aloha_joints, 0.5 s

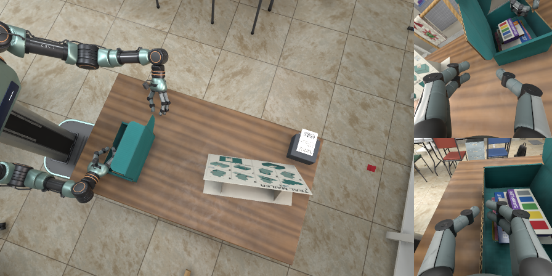R joints 6 -2 97 60 -94 13, 456 -18 69, 3 88 -48, 100 -5 -3, 11, tips 0 -15 146, 12 13 147, -12 14 147. L joints 43 17 56 70 -97 -28, 642 202 154, 12 -82 -55, -85 20 -49, 47, tips 0 33 146, 12 -31 147, -12 -31 147. Torso joints 710. Base. Camera 967 -157 1327, -6 24 -97, 97 24 -1
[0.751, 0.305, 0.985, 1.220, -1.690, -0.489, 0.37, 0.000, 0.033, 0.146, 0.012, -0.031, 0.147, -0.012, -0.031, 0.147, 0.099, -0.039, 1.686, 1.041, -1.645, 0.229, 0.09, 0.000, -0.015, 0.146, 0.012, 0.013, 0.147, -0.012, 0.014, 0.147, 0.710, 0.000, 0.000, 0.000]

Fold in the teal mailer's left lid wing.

[0.855, 0.175, 0.852, 1.076, -1.588, -0.643, 0.45, 0.000, 0.037, 0.146, 0.012, -0.036, 0.147, -0.012, -0.036, 0.147, 0.094, -0.038, 1.671, 1.040, -1.635, 0.212, 0.00, 0.000, -0.003, 0.143, 0.012, 0.002, 0.144, -0.012, 0.003, 0.145, 0.710, 0.000, 0.000, 0.000]
